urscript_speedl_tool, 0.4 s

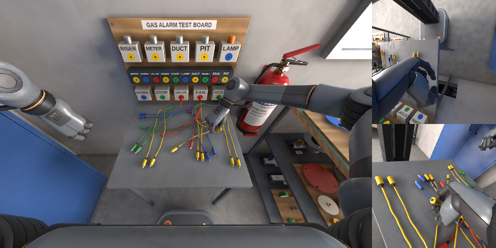R 147 490 364, 12 99 -10, -88 6 -48, 0, tips 13 47 104, 24 43 106, 6 45 64, -13 42 57. L -372 337 279, -31 73 62, -63 -64 44, 6, tips 17 -30 107, 25 -62 109, 6 -44 75, -13 -40 67. Base. Head 0 50. Camera 1282, 0 76 65, 100 0 0

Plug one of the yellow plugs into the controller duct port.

speedl(in_tool([0.012, -0.001, 0.064, -0.19, 0.26, 0.38]), a=5) # right
rq_move(255) # right
set_thumb([0.000, 0.000, 0.000]) # right
set_index([0.000, 0.000, 0.000]) # right
set_middle([0.000, 0.000, 0.000]) # right
set_ring([0.000, 0.000, 0.000]) # right
speedl(in_tool([0.000, 0.000, 0.000, 0.00, 0.00, 0.00]), a=5) # left
rq_move(238) # left
set_thumb([0.000, 0.000, 0.000]) # left
set_index([0.000, 0.000, 0.000]) # left
set_middle([0.000, 0.000, 0.000]) # left
set_ring([0.000, 0.000, 0.000]) # left
set_base([0.000, 0.000, 0.000])
set_head([0.00, 0.00])
